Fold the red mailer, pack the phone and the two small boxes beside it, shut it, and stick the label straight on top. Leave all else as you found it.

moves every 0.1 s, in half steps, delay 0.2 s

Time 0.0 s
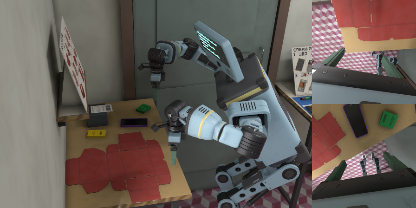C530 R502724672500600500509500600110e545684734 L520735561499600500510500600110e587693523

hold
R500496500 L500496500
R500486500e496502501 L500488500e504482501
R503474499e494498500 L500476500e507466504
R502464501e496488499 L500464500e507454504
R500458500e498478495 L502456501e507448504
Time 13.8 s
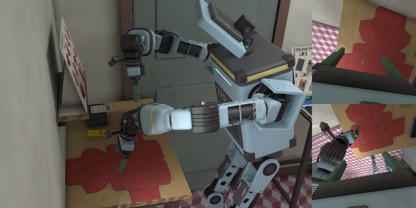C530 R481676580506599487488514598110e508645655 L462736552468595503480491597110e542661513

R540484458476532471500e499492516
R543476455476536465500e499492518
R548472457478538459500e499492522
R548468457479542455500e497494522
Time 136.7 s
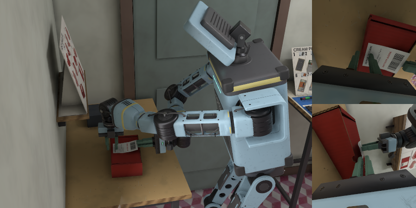C530 R478747595401505487495400500008e528729679 L451751592501600500599499513028e512689547

R527466584e519472582 L534488506e491494449
R514468579e516466579 L562480507
R505480542 L585484509
L584502507
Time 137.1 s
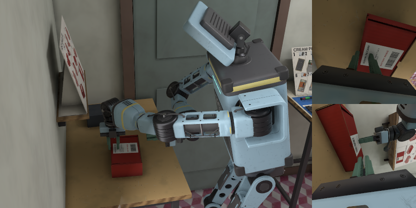C530 R490743604401506487494400500008e531727690 L453751592500600500599500513028e511688542

L555518505501500498500
L523524502
L507526502
L502520500
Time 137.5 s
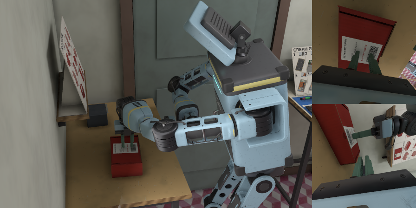C530 R491740612401505487495400500008e532724695 L469750594499600500599501513028e511690530

L502520500
hold
hold
hold
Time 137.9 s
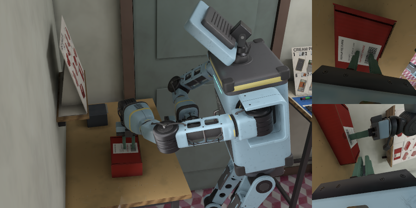C530 R491740612401505487495400500008e532724695 L469751595499600500599501513028e512692530

R498500500
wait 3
R496500501
R494500501
hold
hold
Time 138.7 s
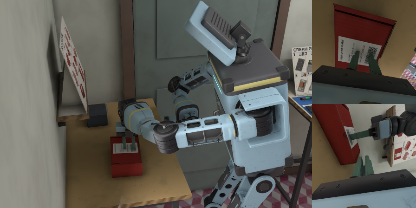C530 R491740612401505487495400500008e532724695 L469751595498600500599502513028e512692530

hold
R502460541500500500540 L500472484499500496522
R506428573500500500540 L500428461
R506442556500500500538 L496408429e498450426
R505482519 L500430401e505458408
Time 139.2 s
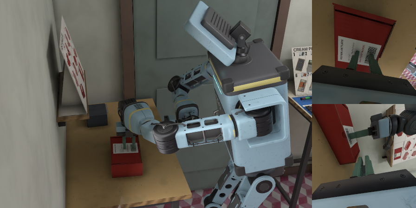C530 R491739613401505487495400500008e533723698 L470751594499600500599501513029e511691528

L499448389
L497452400
L498468435
L499484471500500498500
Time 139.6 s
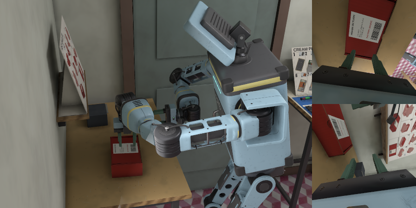C530 R492730623401506487494400499050e535717706 L469734575499600500599501513050e512683510

R500502502 L499496490
L499500496
hold
hold
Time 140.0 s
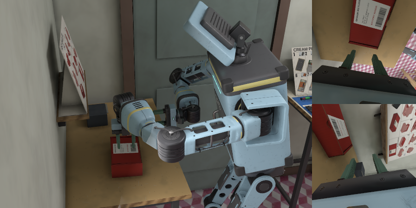C530 R492730623401505487495400499050e535717706 L469729566500600500599500513050e514680503

hold
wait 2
R502502500
hold
R502502500
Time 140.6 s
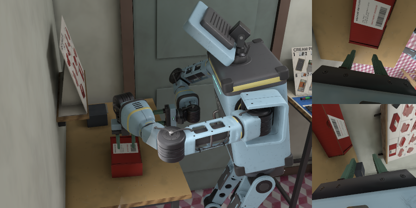C530 R491730623401505487495400499050e535717706 L469729565500600500599500513050e514681503

hold
hold
hold
hold
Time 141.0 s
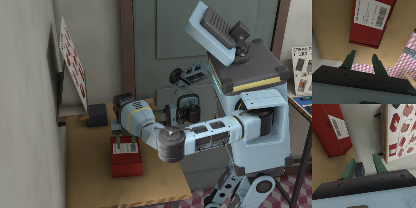C530 R492730623401505487495400499050e535717706 L469729565500600500599500513050e514681503

hold
hold
hold
hold
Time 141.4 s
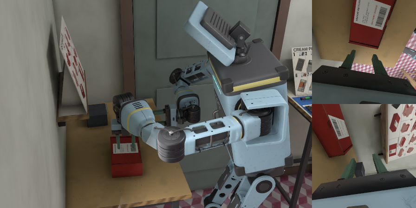C530 R492730623401505487495400499050e535717706 L469729565500600500599500513050e514681503

done
